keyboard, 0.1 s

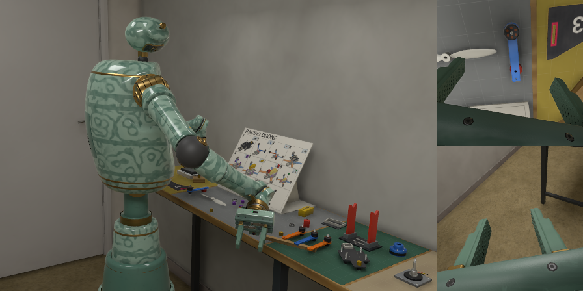R 102 517 1182, -21 43 -88, -97 -1 22, 52. L -79 519 2025, 0 100 0, -28 0 96, 110. Base. Camera 1483, 1 20 98, 100 -3 0

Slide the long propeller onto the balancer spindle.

L> d5 f3 s6 e4 x40
